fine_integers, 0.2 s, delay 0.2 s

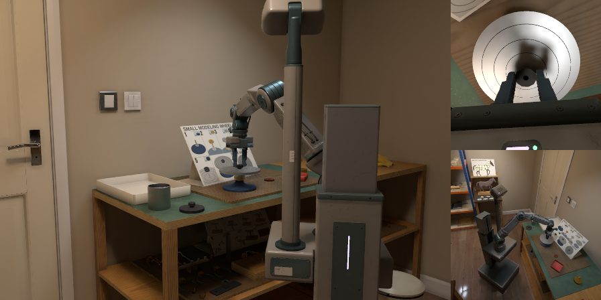R 507 385 122, 0 0 -100, 59 -81 0, 32. Base. Camera -1281 130 419, 98 17 -13, 17 -98 0
50738,38510,12196,-29806,-9788,-25,3220,0,0,0

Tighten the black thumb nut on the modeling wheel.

50839,38549,11979,-30383,-7698,-12,0,0,0,-2
